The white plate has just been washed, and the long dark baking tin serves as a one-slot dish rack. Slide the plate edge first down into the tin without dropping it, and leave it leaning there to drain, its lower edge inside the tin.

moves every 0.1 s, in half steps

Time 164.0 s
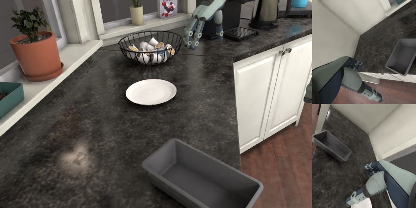C533 R524557414500600501416501446080t513490603i518589604m503590605r489590602e603502403 L552545328500600500585500553080t513510603i518411604m503411605r489410602e636510325

R504498499 L504498499
hold
Ri501500500r500491501
Rm501500500r500464495
Ri502500500m502500500r502446473
Rr502455456
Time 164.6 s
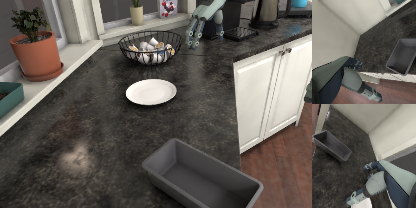C533 R524557414501600501416501446080t513490603i519589604m504590605r489555597e603502403 L552545328500600500585500553080t513510603i518411604m503411605r489410602e636510325

Rr502479460
hold
Rr500500493
Ri500499501r500500497
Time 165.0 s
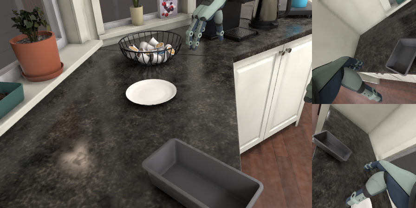C533 R524557414501600501416501446080t513489603i520589604m505590605r491534558e603502403 L552545328500600500585500553080t513510603i518411604m503411605r489410602e636510325

R501504504500502502500t500503501i500494501m500496500
R500512510499506504500t500507501i500490501m500493500e490504489
R499524522500512510500t500510501i500489500m500490500e479508477
R496538536499516514500t500511500m500489500e468512470
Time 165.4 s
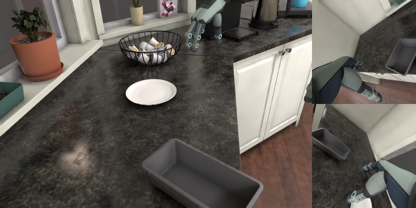C533 R523561417497600500414497450072t513496605i520578606m505583605r491534556e601503401 L553545328500600500585500553080t513510603i518411604m503411605r489410602e636510325

R491552547498522518500t500511500i500494499m500489500e452518470
R489562555497526522500t500511500i500493500m500489500e447518481 L502500500
R488566559496528524500t500511500i500490500m500489500e454514504
R490566561496530526500t500512500i500489500m500488500e454514520
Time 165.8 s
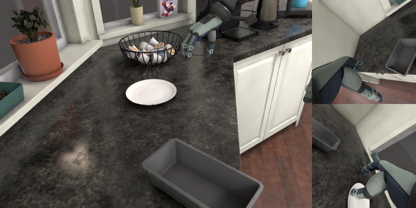C533 R519574428481598499407482467048t513509605i520570605m505570605r491534556e591506398 L552545328500600500585500553080t513510603i518411604m503411605r489410602e636510325

R490566561496530526500t500504500i500498500m500498500e439522525
R490566559496530524500t501517497i500492499m500492498r500500498e434526536
R488568559496528524500t500499500i500498500m500498500r501500500e442526554
R489568557496528524500t500501500i500496500m500496500e447530570
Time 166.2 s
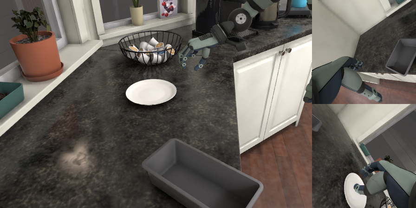C533 R516587440466594501407466486030t513520604i520563605m505562605r491534555e578511407 L552545329500600500585500553080t513510603i518411604m503411605r489410602e636510325

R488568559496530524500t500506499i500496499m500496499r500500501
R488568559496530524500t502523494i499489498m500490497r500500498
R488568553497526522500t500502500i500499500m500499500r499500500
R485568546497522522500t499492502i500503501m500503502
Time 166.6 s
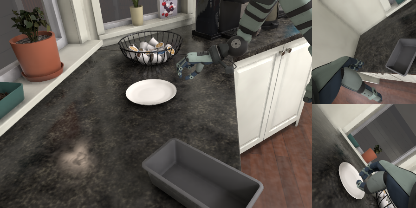C533 R512602454451587508414450507012t514531602i519555604m505555603r492534555e568520425 L552545329500600500585500553080t513510603i518411604m503411605r489410602e636510325

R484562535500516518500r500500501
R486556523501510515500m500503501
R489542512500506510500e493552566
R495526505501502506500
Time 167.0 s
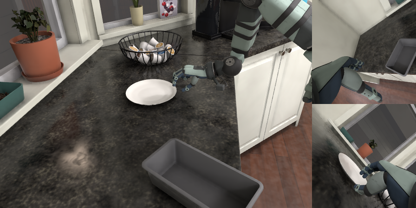C533 R508617461441580513422440517029t512518605i519560605m505560605r492534555e563533443 L552545329500600500585500553080t513510603i518411604m503411605r489410602e636510325

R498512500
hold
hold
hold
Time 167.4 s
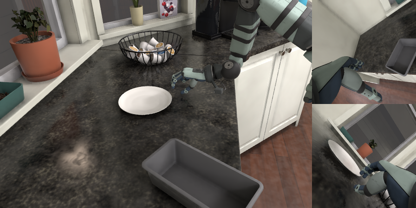C533 R507618461440579513423439517029t512518605i519560605m505560605r492534555e563535445 L552545328500600500585500553080t513510603i518411604m503411605r489410602e636510325

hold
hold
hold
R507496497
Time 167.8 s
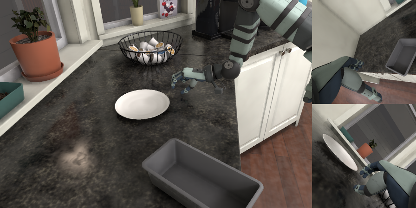C533 R507618461440579513423439517029t512518605i519560605m505560605r492534555e563535445 L552545329500600500585500553080t513510603i518411604m503411605r489410602e636510325

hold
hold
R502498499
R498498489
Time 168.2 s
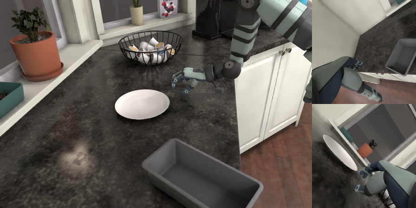C533 R507618461440579513423439517029t512518605i519560605m505560605r492534555e563535445 L552545329500600500585500553080t513510603i518411604m503411605r489410602e636510325

R494500474
R487500452
R481500434
R478502427e502480474
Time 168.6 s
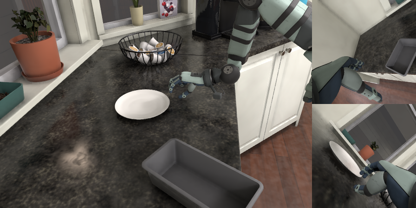C533 R504619453440579513423439517029t512518605i519560605m505560605r492534555e562533440 L552545329500600500585500553080t513510603i518411604m503411605r489410602e636510325

R480502429e514482495
R486500447e518488512
R493498468e515496522 L506498501
R499500485e508502516
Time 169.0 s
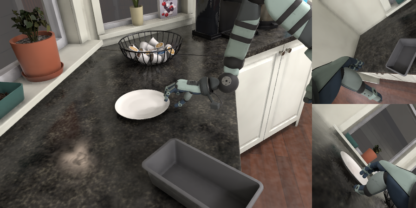C533 R500619439440579513423438517029t512518605i519560605m505560605r492534555e565530441 L552545328500600500585500553080t513510603i518411604m503411605r489410602e636510325

R501498496e503502507
Re501502504
hold
R504500501
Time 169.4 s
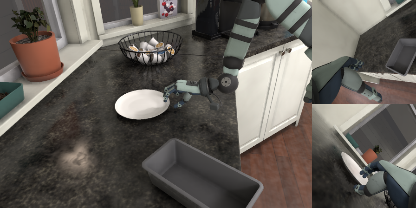C533 R499619439440579513423438517029t512518605i519560605m505560605r492534555e565530442 L552545328500600500585500553080t513510603i518411604m503411605r489410602e636510325

R501510502502502500500
R498518501
R491516502
R486512505
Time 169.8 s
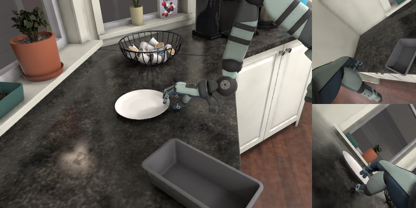C533 R498621439440578514424438517025t512522604i519560605m505560605r492534555e564533443 L553545328500600500585500553080t513510603i518411604m503411605r489410602e636510325

R483506504
R478504505t500493501
R482502506t500492501
R487502503t500491501
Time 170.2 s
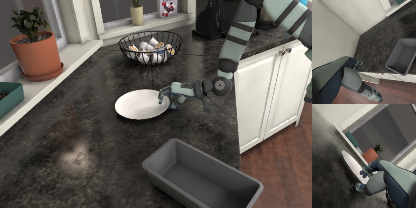C533 R494621440440579514423438517025t513523604i519560605m505560605r492534555e565534446 L553545329500600500585500553080t513510603i518411604m503411605r489410602e636510325

Rt500490501
R498504501
Rt500491501
Rt500491501
Rt500495501i500499500m500498500
Rt500501501i500495500m500495500
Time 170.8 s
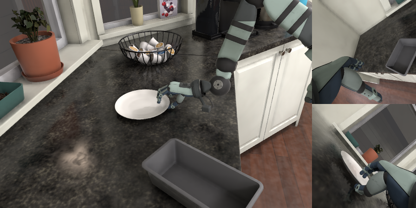C533 R493621440440579514423438517027t513520604i519560605m505560605r492534555e565534447 L553545328500600500585500553080t513510603i518411604m503411605r489410602e636510325

Rt500502501m500495500
Rt500502501i500495500m500495500
Rt500502501i500495500m500494500
Rt500497501i500495500m500495500
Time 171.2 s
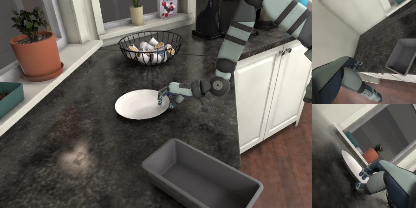C533 R493622440440579514423438517017t513525604i519555605m505555606r492534555e565534447 L552545328500600500585500553080t513510603i518411604m503411605r489410602e636510325

Rt500496500i500495500m500494500
Ri500495500m500494500
Ri500495500m500494500
Ri500495500m500494500
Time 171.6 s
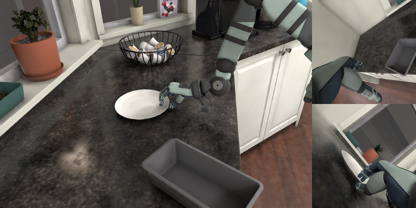C533 R493622440440579514423438517011t513525604i520549605m505548606r492534555e565534447 L552545328500600500585500553080t513510603i518411604m503411605r489410602e636510325

Ri500494500m500495500
Rt500501500i500498499m500498498
Rt501514496i499494496m499494495r500500499
Rt503527489i497488493m499488491r500500497
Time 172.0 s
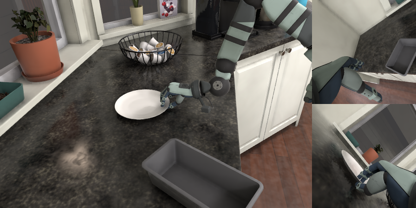C533 R493622440440579514423438517004t513526603i519542604m505543604r492534555e565534447 L552545328500600500585500553080t513510603i518411604m503411605r489410602e636510325

Rt505535481i496485491m498483489
Ri497488494m499483489
Rt505534481i497487493m499481488r500500498
Rt505535481m498482489r500500498
Rt505535480r500500498
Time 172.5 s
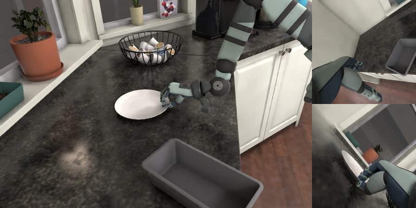C533 R493622440439578514424438517000t513528603i518539603m505542604r492534551e564534446 L553545328500600500585500553080t513510603i518411604m503411605r489410602e636510325

R502498500r500500498
R500490500499500498500
R500478500497498493500m498482488r500500498e520478503
R498458501496498489500e528454484
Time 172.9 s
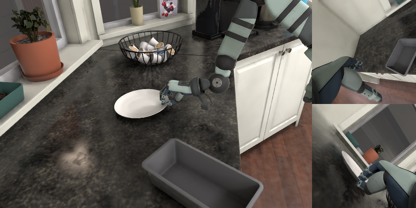C533 R492619440442580513422440517000t513528603i518539603m505542604r492534549e566532447 L552545329500600500585500553080t513510603i518411604m503411605r489410602e636510325

R493438503496500483500e535434457
R485422505493500478500r500501499e538422425
R477410509492502473500e535428403
R467402509493500470500e528444400
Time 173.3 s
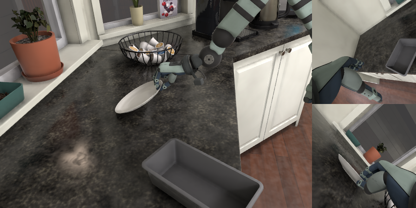C533 R488602442456590509413456519000t513530603i518540603m505541604r492535548e574517432 L552545328500600500585500553080t513510603i518411604m503411605r489410602e637510325

R461400507493500468500e515464409
R467400499494496472500t504531482i497486493r500501499e508480422
R479400485495490476500e507488436
R500402467498486483500i496484491m498482487e522486460
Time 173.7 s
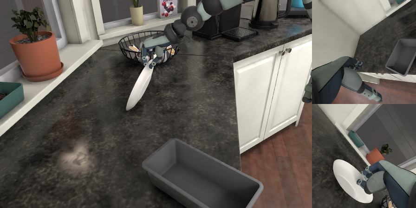C533 R482581440475597504404475516000t514533602i519543605m505541605r492536547e578511415 L552545329500600500585500553080t513510603i518411604m503411605r489410602e637510325

R517402455500482490500e532482470
R525402446499480494500t502528484i495481489e531484464
R528410441499478494500e526488467
R530430435499474494500e520492474
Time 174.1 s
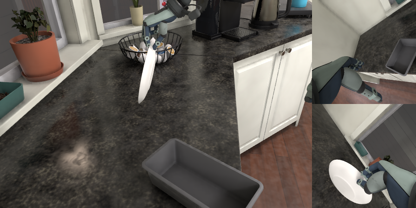C533 R487562427481598501402481500000t514533602i519542605m505541605r492536547e586507407 L553545328500600500585500553080t513510603i518411604m503411605r489410602e637510325

R531448427498470491500e517494479
R535472420498468489500e516494485
R539486413498466489500e511498478
R540492407498464489500
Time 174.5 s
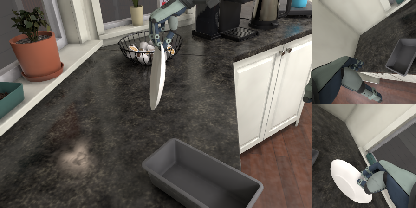C533 R495557409489599496404489476000t514533602i519542605m505541605r492536547e590506402 L552545329500600500585500553080t513510603i518411604m503411605r489410602e636510325

R541496405498464489500t502527485m498481485
R540496407498464489500
R542496407498464489500
R540494407498464489500
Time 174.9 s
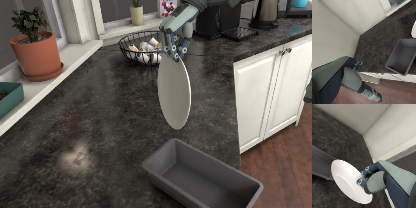C533 R503557391498600494412496454000t514533602i519542605m505541605r492536547e592505400 L552545328500600500585500553080t513510603i518411604m503411605r489410602e636510325

R540494407498464489500
R540496407498464489500
R540496407498464489500
R539496413498468489500
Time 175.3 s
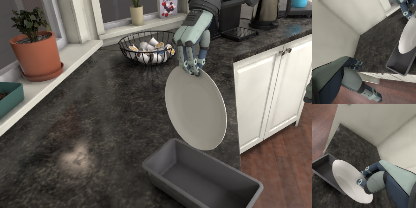C533 R512557368509599495430503429000t514532602i519542605m505541605r492536547e591506399 L552545328500600500585500553080t513510603i518411604m503411605r489410602e636510325

R534496424498472491500
R525496444499478494500
R516496465499486496500
R510496484
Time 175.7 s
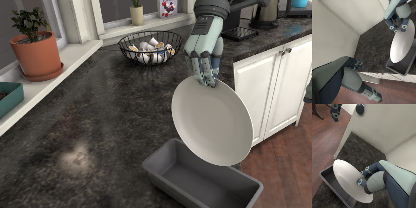C533 R517557357514599496440506420000t514532602i519542605m505541604r492536547e588507398 L552545328500600500585500553080t513510603i518411604m503411605r489410602e636510325

hold
hold
Rt501527486i495481489
R504498499
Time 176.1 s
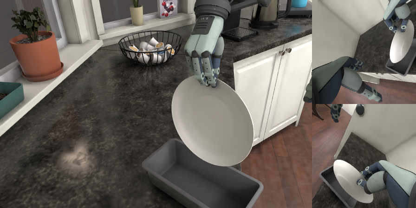C533 R517557357515599496440505420000t514532602i519542605m505541604r492536547e588507398 L552545329500600500585500553080t513510603i518411604m503411605r489410602e637510325

R499508494497496503500
R494522488495494505500e488510481
R490542481492494508500e486512472
R485558476489492512500
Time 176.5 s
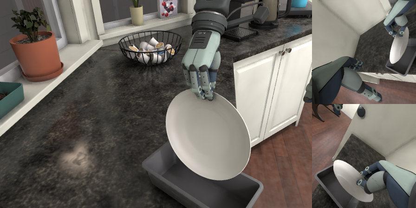C533 R515565354510599491444499417000t514531602i519542604m505540604r492536547e586508395 L552545328500600500585500553080t513510603i518411604m503411605r489410602e636510325

R488562483487494513500
R494560490487498511500
R499548494489500510500
R503536497491500510500
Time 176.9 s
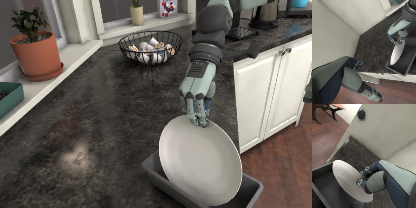C533 R512576351504599484446488417000t514531603i519542604m505540604r492536547e584511391 L552545328500600500585500553080t513510603i518411604m503411605r489410602e637510325

R508526502494500507500
R511520507495500505500
R515516514
R519514517
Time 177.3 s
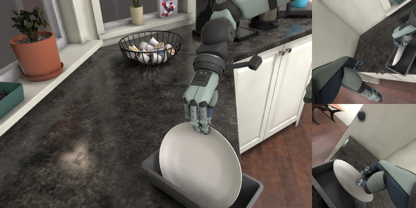C533 R514583353500598480447483417000t514531603i519541604m505540604r492536547e584511390 L552545328500600500585500553080t513510603i518411604m503411605r489410602e637510325

R520514519
R522516520498500501500
R521518517t501529484i495483489m498483487
R519518517
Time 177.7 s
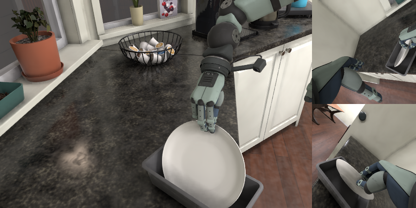C533 R518586358499598478447481418000t513531603i519541604m505540604r492536547e585510391 L553545329500600500585500553080t513510603i518411604m503411605r489410602e636510325

R519520517
R519520517
R521520517500500502500
R521518517
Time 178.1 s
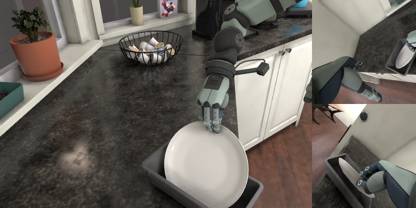C533 R521590362498598478447481418000t513530603i519540603m505540604r492536547e585509392 L552545329500600500585500553080t513510603i518411604m503411605r489410602e636510325

R519518517i496485491m498484488
R519516517498498500500
R518510512
R512506509
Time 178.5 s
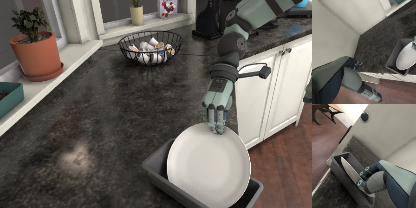C533 R525594365498597477447479418000t513530603i519540603m505540604r492536547e584509394 L552545329500600500585500553080t513510603i518411604m503411605r489410602e636510325

hold
hold
hold
R504498501t500524489i497488494m499488492
R504498501502500499500t500509497i499496498m500496497
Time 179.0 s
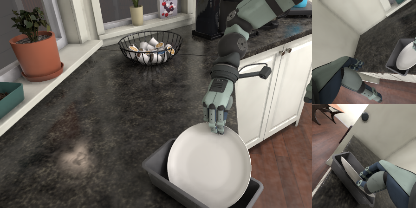C533 R525594366498597477447479418000t513530603i519540603m505540604r492536547e584509394 L552545328500600500585500553080t513510603i518411604m503411605r489410602e636510325

R504498499504500499500t500499500i500501500m500501500
R504496499504500499500
R504496499502500499500i500501500m500501500
R502496500502500499500t500500499m500501500
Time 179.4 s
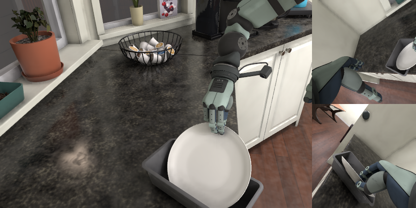C533 R525594366499598479447482417001t513527604i519542604m505541604r492536547e585509393 L552545328500600500585500553080t513510603i518411604m503411605r489410602e636510325

R502496500503500497500t500498500i500503500m500503500
R504496501t500493500i500509500m500509500r500499502
R505490503502498500500t500490501i501514501m500515501r500499504
R507482506t500489501i501516501m500517501r500500505
